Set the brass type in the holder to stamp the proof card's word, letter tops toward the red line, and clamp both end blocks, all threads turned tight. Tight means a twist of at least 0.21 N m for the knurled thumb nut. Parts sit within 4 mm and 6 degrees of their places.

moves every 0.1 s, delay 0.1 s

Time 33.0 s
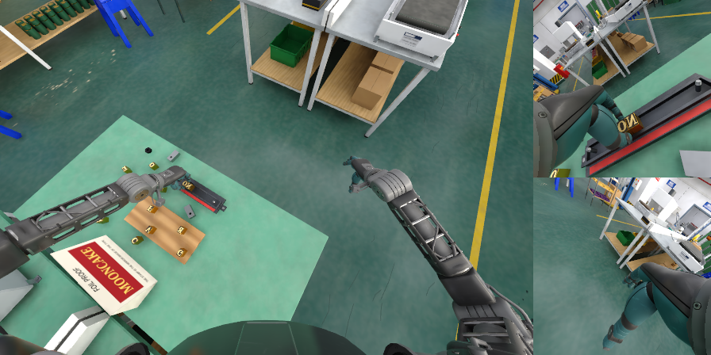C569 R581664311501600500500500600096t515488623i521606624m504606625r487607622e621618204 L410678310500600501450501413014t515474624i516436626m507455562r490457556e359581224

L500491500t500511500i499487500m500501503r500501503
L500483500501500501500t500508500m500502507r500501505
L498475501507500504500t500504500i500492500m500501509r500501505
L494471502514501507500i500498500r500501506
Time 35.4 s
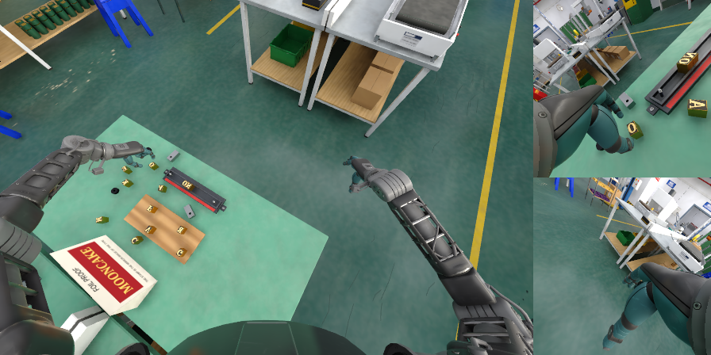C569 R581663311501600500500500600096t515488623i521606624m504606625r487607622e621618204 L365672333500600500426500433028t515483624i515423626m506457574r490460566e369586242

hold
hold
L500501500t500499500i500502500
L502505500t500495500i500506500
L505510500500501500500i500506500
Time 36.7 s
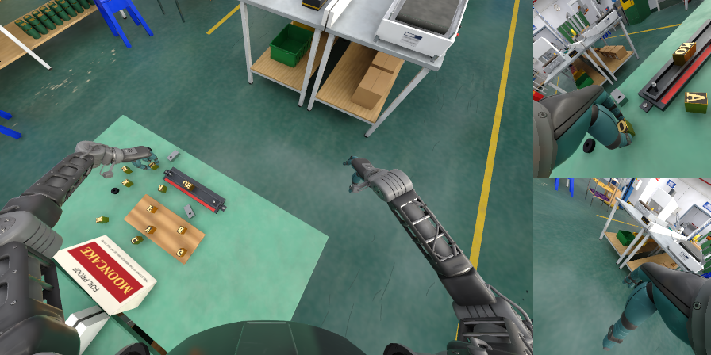C569 R581663311501600500500500600096t515488623i521606624m504606625r487607622e621618204 L367681333501600499425500434013t515475625i515436626m506457574r490460566e374592246

Lt502482495i503518494
Lm500500497r500500497
Lm500500497r500500497
Lm500500497
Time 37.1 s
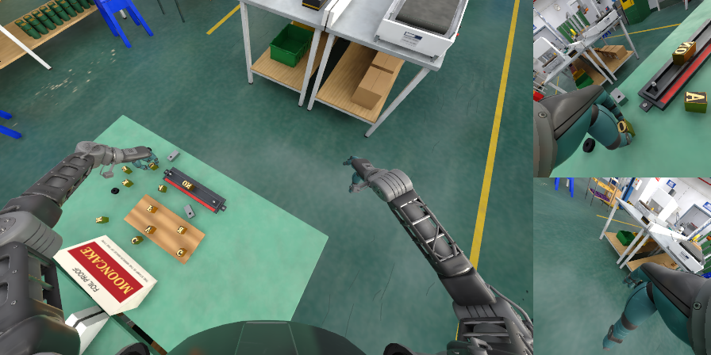C569 R581663311501600500500500600096t515488623i521606624m504606625r487607622e621618204 L367681332501600499425500434011t515474624i515438625m506457571r490460563e374592246

L500498500m500500497r500500497
L500491500
L500481501m500500497r500499497
L500470501
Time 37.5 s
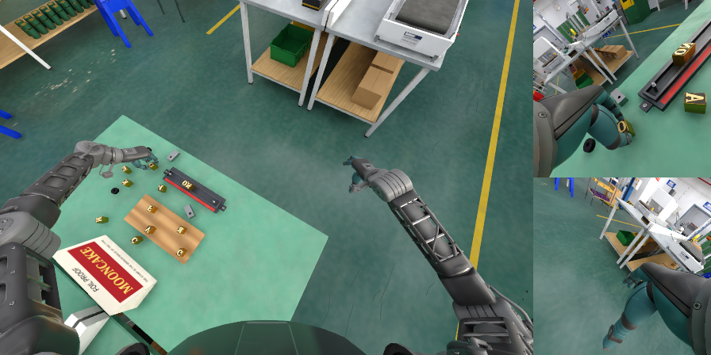C569 R581663310501600500500500600096t515488623i521606624m504606625r487607622e621618204 L367680332501600499425500434011t515474624i515438625m506457568r490460559e373591245

L501464500500503500500m500500497r500499498
L506467497500516500500
L513475493500529500500m500499498r500499499
L519486491500538500500
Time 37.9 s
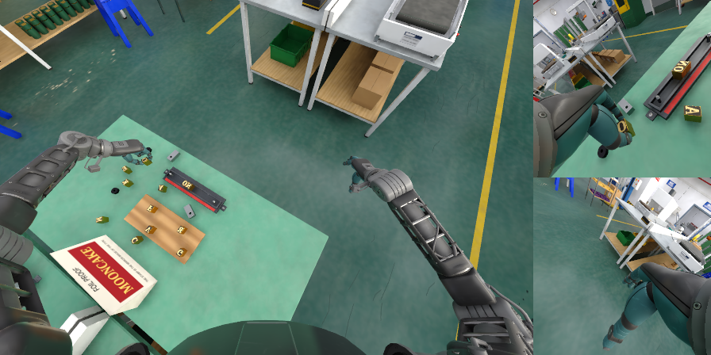C569 R581663310501600500500500600096t515488623i521606624m504606625r487607622e621618204 L368666332500600499419500441011t515474624i515438625m506456564r490459557e368584242

L520495489500542499500
L520500489499543499500
L521500489499543500500
L521500489499544500500
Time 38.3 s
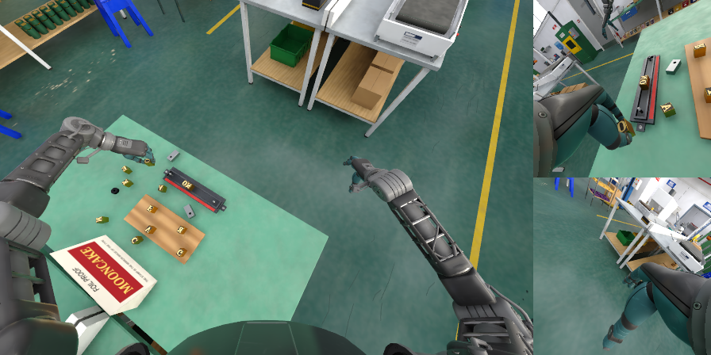C569 R581663310501600500500500600096t515488623i521606624m504606625r487607622e621618204 L376663327500600500400500496012t515474624i515438625m506455563r490458556e375585251

L520500489499544500500
L520500489499544500500
L520500489499544500500
L521500489499543499500
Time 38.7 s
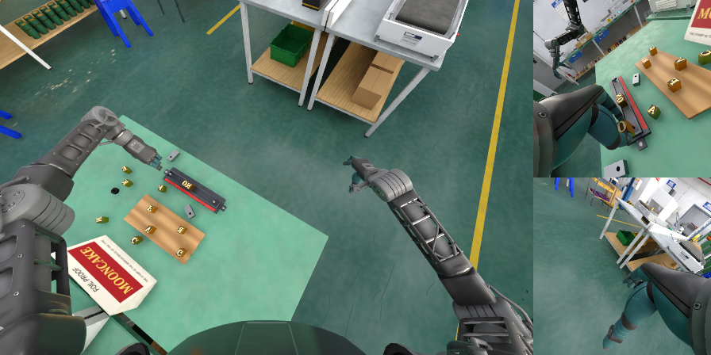C569 R581663310501600500500500600096t515488623i521606624m504606625r487607622e621618204 L384663322499600500417499556012t515474624i515438625m506455563r490458556e383585259

L521500489500543499500e505492508
L520500489500543500500
L519499489500543500500
L520500489499543500500
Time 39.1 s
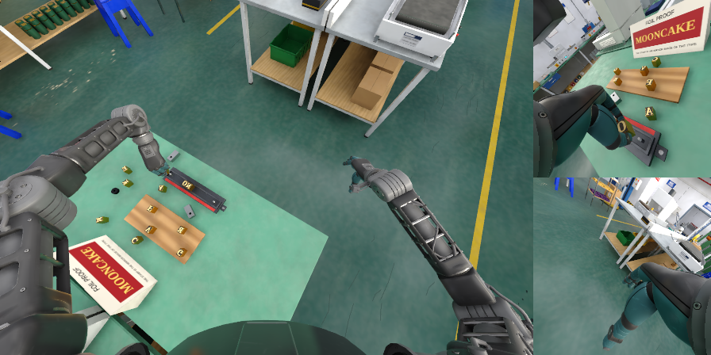C569 R581664311501600500500500600096t515488623i521606624m504606625r487607622e621618204 L393663318500600501468499595012t515474624i515438625m506455563r490458556e385582261

L520500489499542500500
L519502490500539500500
L516505491500534500500
L511515494500524500500
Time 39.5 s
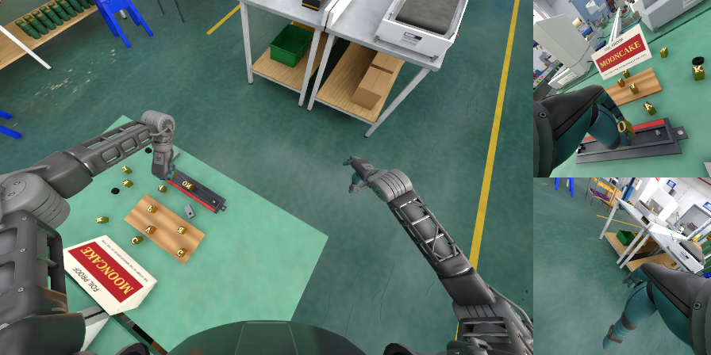C569 R581664310501600500500500600096t515488623i521606624m504606625r487607622e621618204 L401664313500600501529500596012t515474624i515438625m506455563r490458556e384580262

L507523497500513499500
L503522498499505499500
L500515499500501500500
L500507500
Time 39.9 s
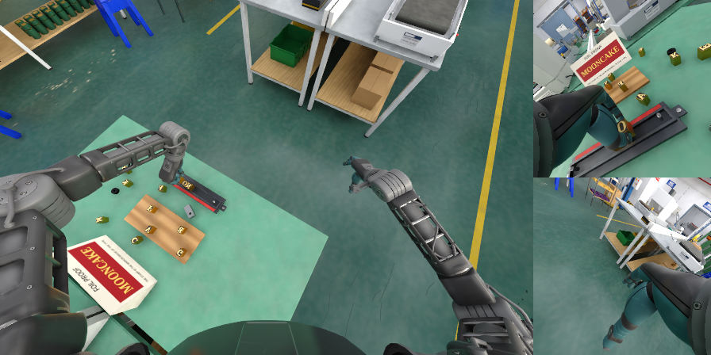C569 R581664310501600500500500600096t515488623i521606624m504606625r487607622e621618204 L405672311500600500551500586012t515474624i515438625m506455563r490458556e386582263

L499503501
L499500501500500500500
hold
hold
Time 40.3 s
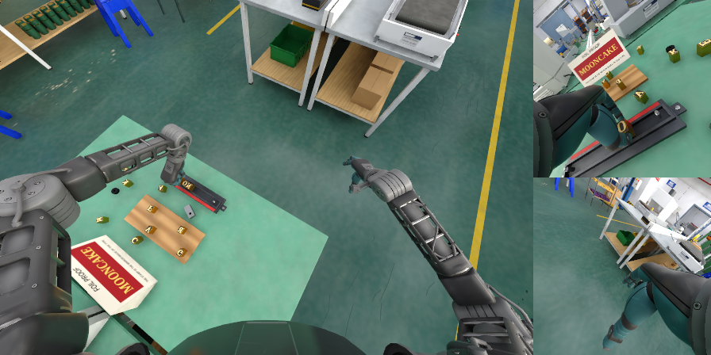C569 R581664310501600500500500600096t515488623i521606624m504606625r487607622e621618204 L404674311500600500551500586012t515474624i515438625m506455563r490458556e387583263

hold
L500500500
L501501500499500501500
L501503500
L501504500
L500505499
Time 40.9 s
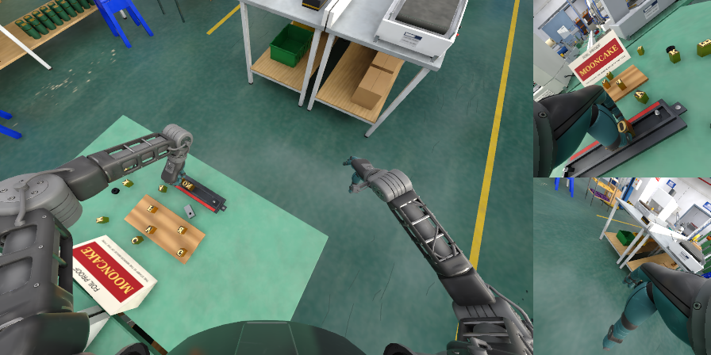C569 R581664310501600500500500600096t515488623i521606624m504606625r487607622e621618204 L405675311499600499551501586012t515474624i515438625m506455563r490458556e387584263

L500505499
L501505499
L501505500
L500504500
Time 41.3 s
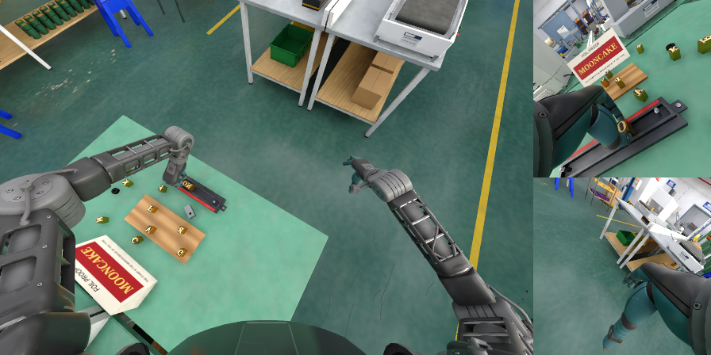C569 R581664310501600500500500600096t515488623i521606624m504606625r487607622e621618204 L405677311499600499551501586012t515474624i515438625m506455563r490458556e388585263

L500504500
L500503500
hold
hold
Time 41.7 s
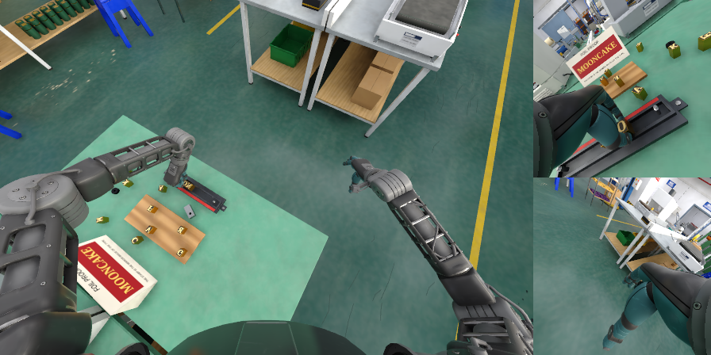C569 R581664310501600500500500600096t515488623i521606624m504606625r487607622e621618204 L405679311499600499551501586011t515473624i515438625m506455563r490458556e389586264

Lt500491498i501509498
L500500500t501500500i500501500
L500499500t500502500i500498500
L500497500t500504500i500496500
L500490500t500510500i500487499m500500502r500501502
L498483499500498499500t500510500i500487499m500501505r500501505
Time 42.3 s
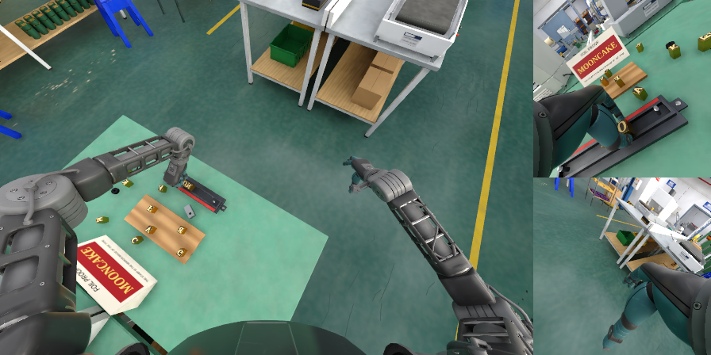C569 R581664310501600500500500600096t515488623i521606624m504606625r487607622e621618204 L405678311499600499551501586017t515477624i515434626m506455563r490458556e388585264

L491477496501492499500t500505500i500492500m500500506r500501505
L482476491501484500500i500498500m500500506r500501506
L469484484500473500500t500498500m500500506r500501505
L460494479499464500500t500499500
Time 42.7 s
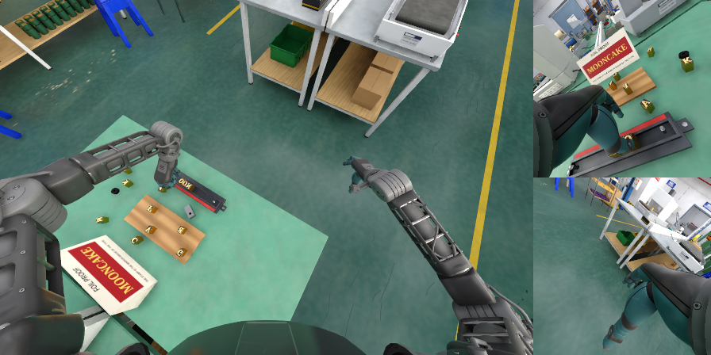C569 R581664311501600500500500600096t515488623i521606624m504606625r487607622e621618204 L400668308500600501536499593029t515484624i515424625m506456571r490460563e382581260

L454500476500459500500
L453500476500458500500m500500501e475495471
L452500475500457500500
L453499476500457500500
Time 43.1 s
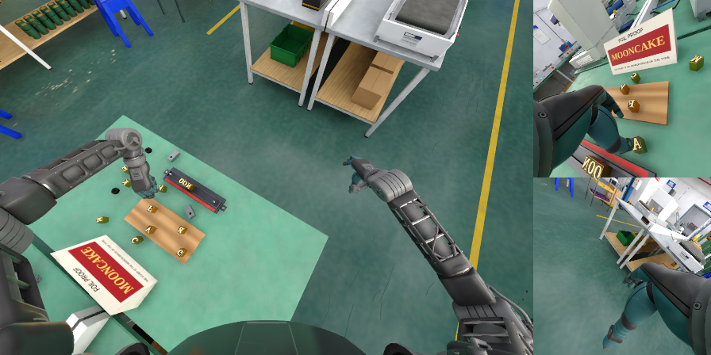C569 R581664310501600500500500600096t515488623i521606624m504606625r487607622e621618204 L381668298500600500477500597028t515483624i515424625m506456574r490460566e371580248

L453500474500457500500
L453500475500458500500
L453500475500458500500
L453500476500458500500
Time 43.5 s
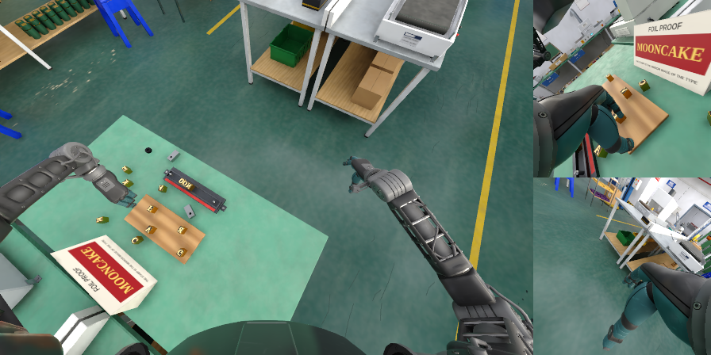C569 R581664310501600500500500600096t515488623i521606624m504606625r487607622e621618204 L360668288500600500423500564028t515483624i515424625m506456574r490460566e362578233

L453500475500458500500
L454500476500458501500
L457500477500461501500
L461501479501465500500
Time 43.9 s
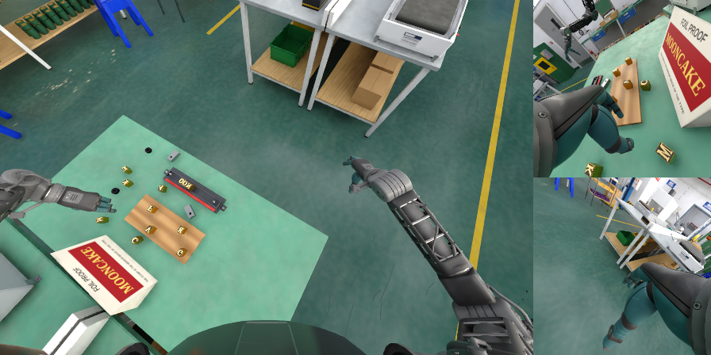C569 R581664310501600500500500600096t515488623i521606624m504606625r487607622e621618204 L341668277500600499400500506028t515483624i515424625m506456574r490460566e358576221

L469506484501472500500
L477511488500479500500
L489513494500489500500
L497512498
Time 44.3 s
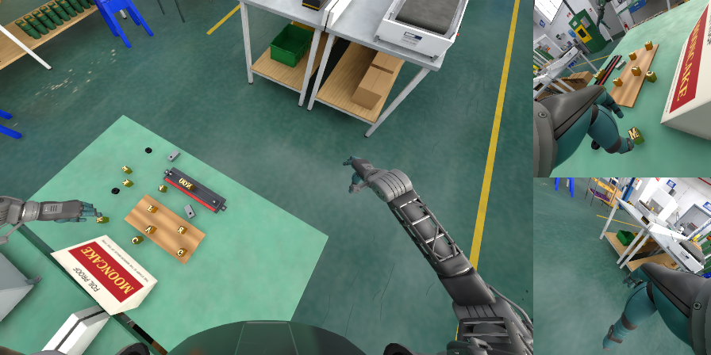C569 R581664310501600500500500600096t515488623i521606624m504606625r487607622e621618204 L328671271501600500405500469028t515483624i515424625m506456574r490460566e356575215

L500508500
L500504500
hold
hold
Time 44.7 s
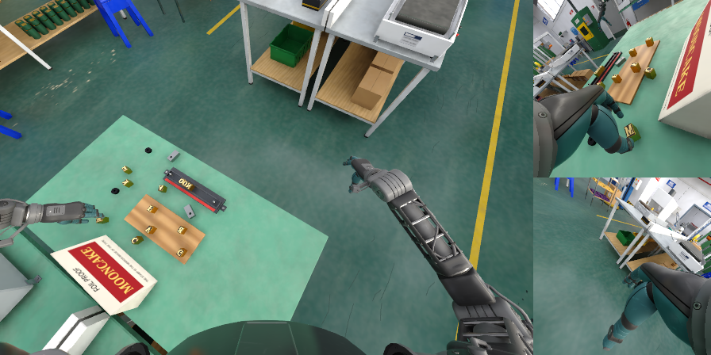C569 R581664310501600500500500600096t515488623i521606624m504606625r487607622e621618204 L328674271500600500405500468028t515483624i515424625m506456574r490460566e357578216

hold
L500505500t500495500i500504500
L501510500
L501514500i500504500
L500515500500500501500t500496500i500504500
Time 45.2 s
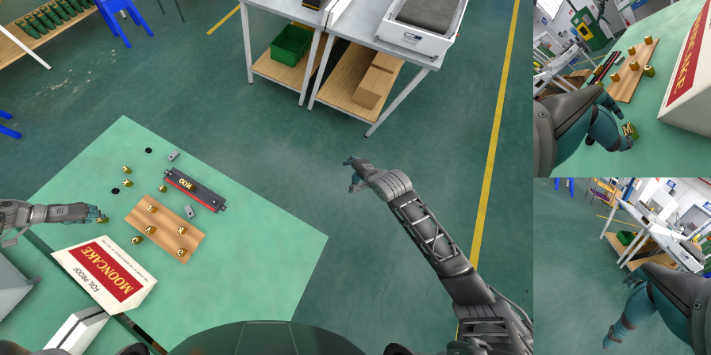C569 R581664310501600500500500600096t515488623i521606624m504606625r487607622e621618204 L328676271500600500405500468022t515479624i515427625m506456574r490460566e357579217

L500513500i500504500
L500509500t500496500i500504500
Lt500496500i500504500
L500501500t500496500i500504500
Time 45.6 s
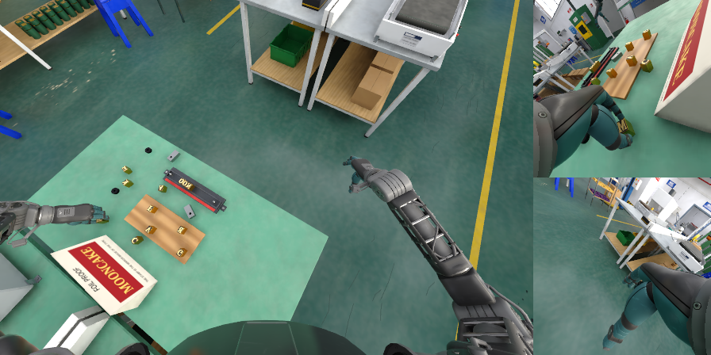C569 R581664310501600500500500600096t515488623i521606624m504606625r487607622e621618204 L328681271500600500405499468016t515475624i516431625m506456574r490460566e359583220

Lt500496500i500504500
Lt500496500i500504500
Lt500497499i500503499
Lt500491497i501509497m500500498r500499498
Lt501485495i502515495m500500497r500500497
Lt501484495i502516495m500500497r500500497
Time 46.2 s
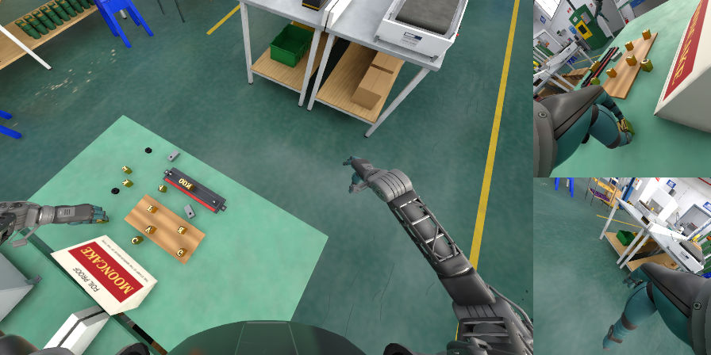C569 R581664310501600500500500600096t515488623i521606624m504606625r487607622e621618204 L328681271499600500405499468011t515472624i516435625m506456574r490460565e359583220

L500498500t501484495m500500497r500500497
L500491500m500500497r500500497
L499482501m500500497r500500497
L499471501m500500497r500499497
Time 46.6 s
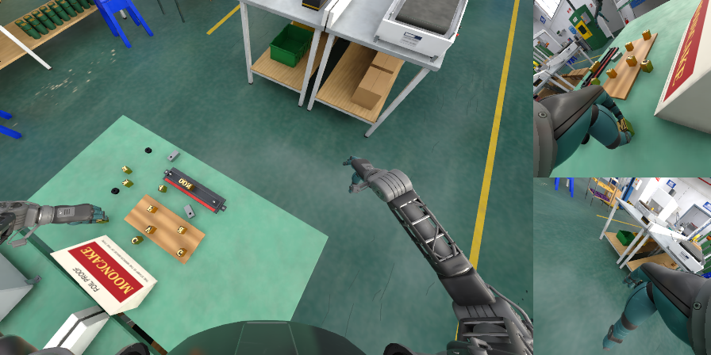C569 R581664310501600500500500600096t515488623i521606624m504606625r487607622e621618204 L329680271499600500405499468010t515471624i515435625m506456570r490460561e358582219

L502464502500503499500
L513466508500514499500m500500497r500499498
L527474517500526499500
L538486524500535500500m500500497r500499498
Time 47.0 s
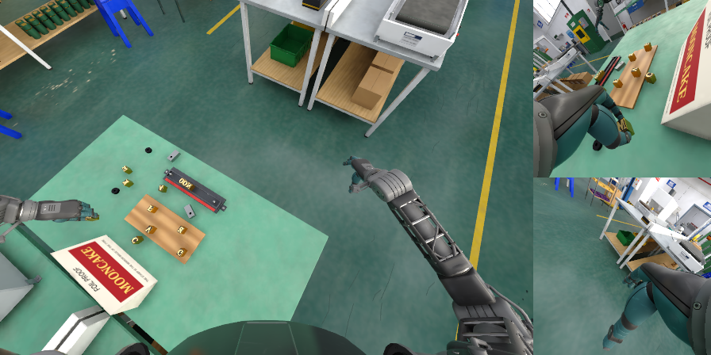C569 R581664310501600500500500600096t515488623i521606624m504606625r487607622e621618204 L330667272500600500403500476010t515471624i515435625m506456566r490459558e356574214

L542495527499540500500e507504529
L544499527499542499500
L543499528500542499500
L543501526500542500500
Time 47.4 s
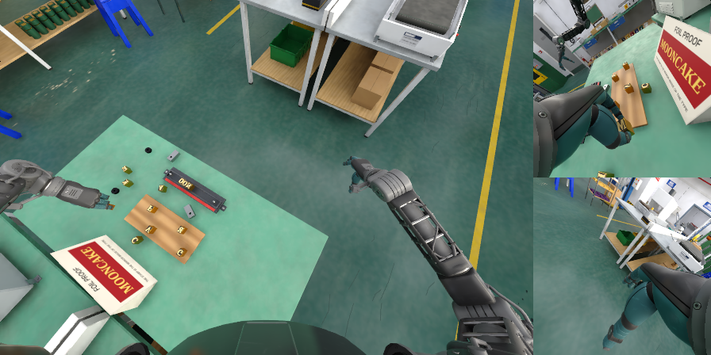C569 R581664310501600500500500600096t515488623i521606624m504606625r487607622e621618204 L348663283500600500405500532010t515471624i515435625m507456563r490458556e358575224

L544500527499542500500
L544500527499542500500
L544500527500542500500
L543500526500542500500
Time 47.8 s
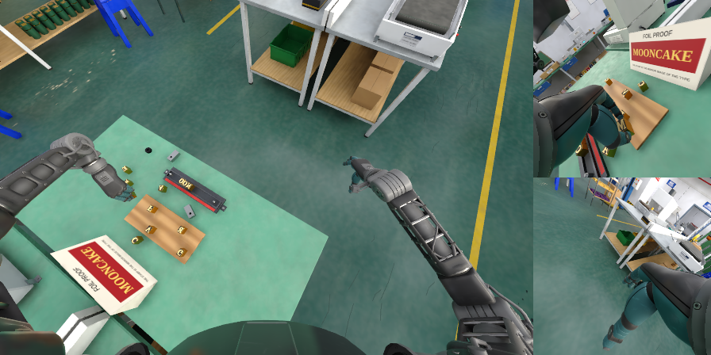C569 R581664311501600500500500600096t515488623i521606624m504606625r487607622e621618204 L366663294499600500443500582010t515471624i515435625m507456563r490458556e365578238

L543500526499541500500e523500533
L544500526499541500500e525499533
L543500526500541500500e525499529
L540503524500538500500e525501526
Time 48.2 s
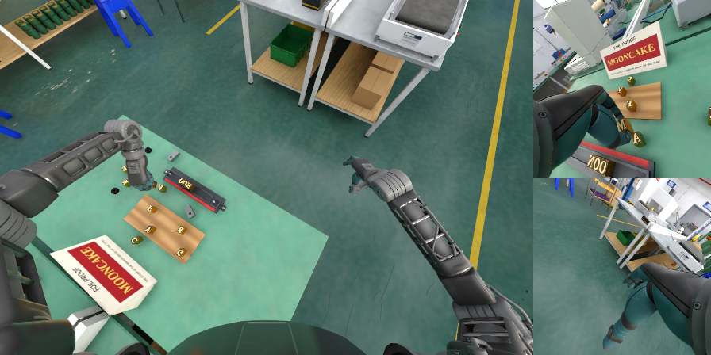C569 R581664310501600500500500600096t515488623i521606624m504606625r487607622e621618204 L385663305499600500501500600010t515471624i515435625m507456563r490458556e374579252

L535506521500533500500e524502523
L524514514500523500500
L513521508500513500500
L504521502
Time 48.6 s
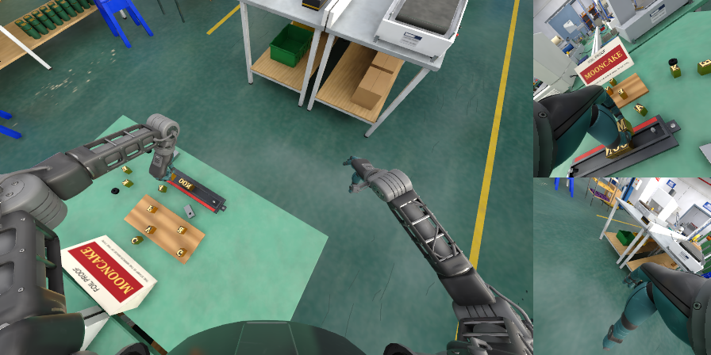C569 R581664311501600500500500600096t515488623i521606624m504606625r487607622e621618204 L399666314499600500547500588010t515471624i515435625m507456563r490458556e384580262

L501514500500501500500
L499507500
hold
L500500501
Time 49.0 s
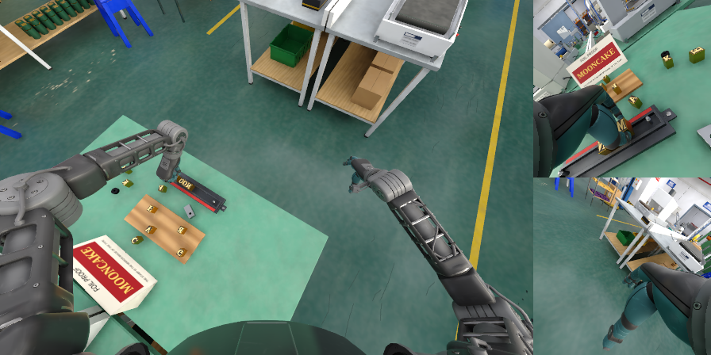C569 R581664310501600500500500600096t515488623i521606624m504606625r487607622e621618204 L400673314499600500551501586010t515471624i515435625m507456563r490458556e388583264

hold
L500500500
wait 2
L500501500501500499500
L501503499
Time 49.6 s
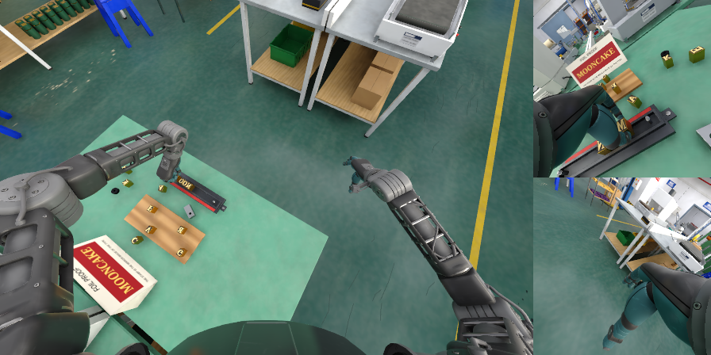C569 R581664310501600500500500600096t515488623i521606624m504606625r487607622e621618204 L400674315499600500551501586010t515471624i515435625m507456563r490458556e388583264

L501505499500500499500
L501505499
L501505500
L501505500
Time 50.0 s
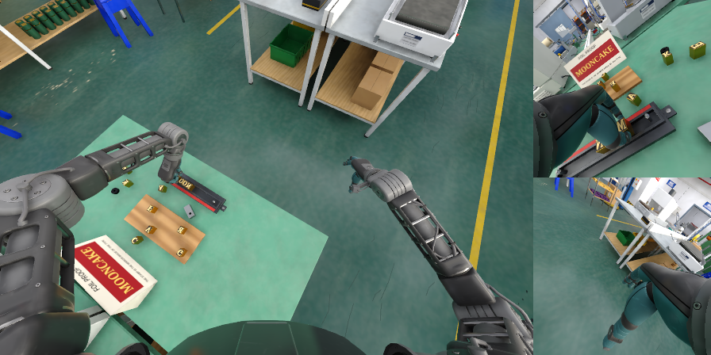C569 R581664310501600500500500600096t515488623i521606624m504606625r487607622e621618204 L401676314500600500551499586010t515471624i515435625m507456563r490458556e388584263

L501505499
L501504499
L500504500
L500504500
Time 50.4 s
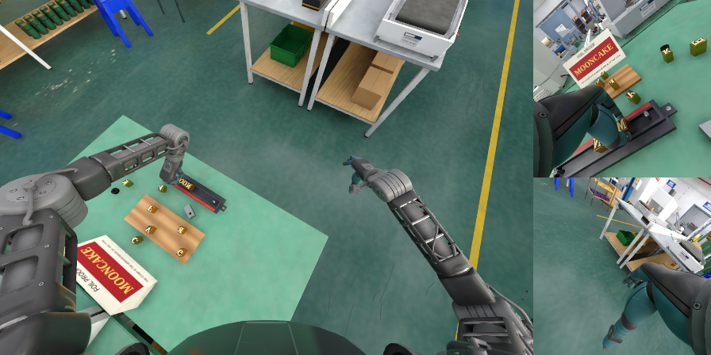C569 R581664310501600500500500600096t515488623i521606624m504606625r487607622e621618204 L401678314500600500551500586010t515471624i515435625m507456563r490458556e389585264

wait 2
Lt501489497i502512496m500499500r500499500
L500500500t500496499i501504499r500499500
L500499500t500501500i500499500m500501500r500501500
L500497500t500503500i500497500m500501500r500501500
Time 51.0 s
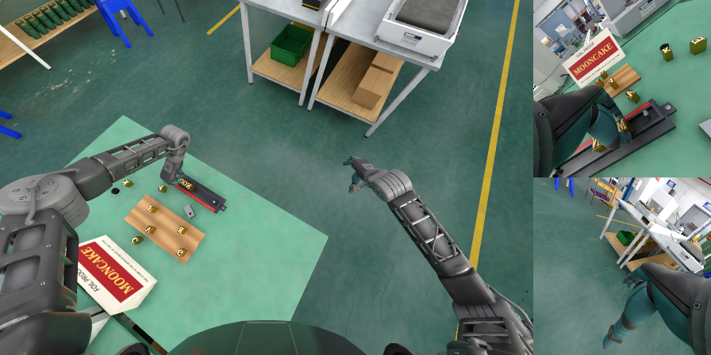C569 R581664310501600500500500600096t515488623i521606624m504606625r487607622e621618204 L401678314500600500551500586011t515472624i515435625m507455563r490457556e389586264

L500491500t500504500i500496500
L499483499
L495477492500501500500m500500503r500501502
L490476482500503500500t500502500i500499500m500500506r500501505
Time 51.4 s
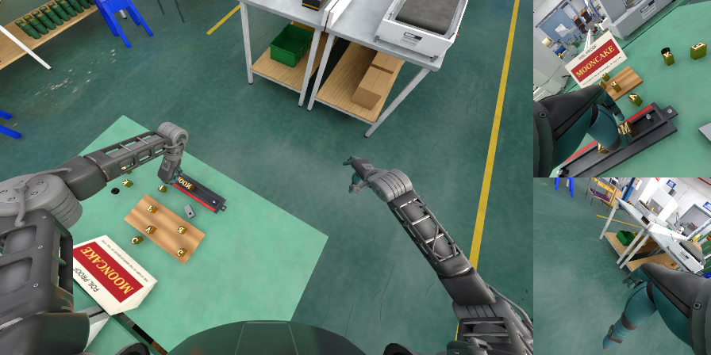C569 R581664311501600500500500600096t515488623i521606624m504606625r487607622e621618204 L401673314500600501551499586017t515475624i515430625m507456563r490458556e387584263

L483484468500505500500i500499500m500500506r500502506
L477494456499506500500m500500506r500501506
L473499449499508500500t500501501m500500505r500500505
L472500446500508500500m500500502
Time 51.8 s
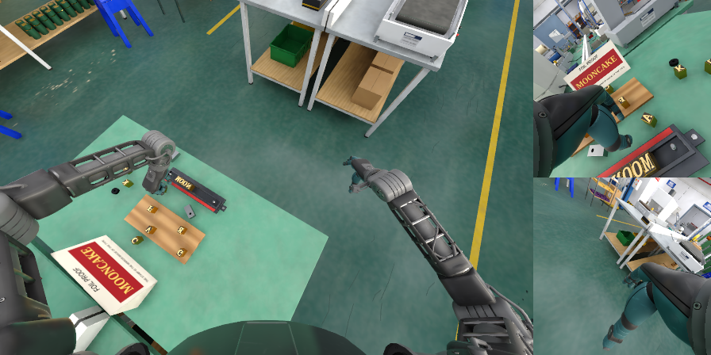C569 R581664310501600500500500600096t515488623i521606624m504606625r487607622e621618204 L393668299500600500558500582019t515477624i515429625m507457571r490460563e374578252

L472500446500508500500m500500502r500500502
L473500446499508500500
L473500446499508500500
L473499447500508500500
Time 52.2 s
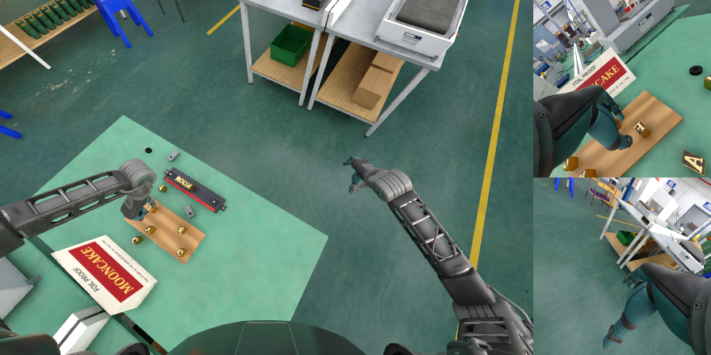C569 R581664310501600500500500600096t515488623i521606624m504606625r487607622e621618204 L381668275500600500568500574019t515478625i515429625m507457574r490460566e361574232

L474500451500507500500
L478501457500506501500
L483506467499505501500
L488511477499504500500
